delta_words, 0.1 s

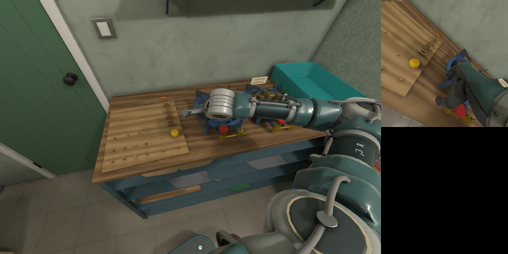R 47 458 419, 0 100 -1, -24 1 97, 34, tips 14 13 124, 15 81 125, 6 44 74, -10 40 66, -21 39 59. Base. Head -28 48. Camera 582, 0 75 67, 100 0 0

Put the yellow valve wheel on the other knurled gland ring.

R left 54 down 15 away 15 tipaway 0t500500500i500500500m500500500r500500499l500500500 B500500500
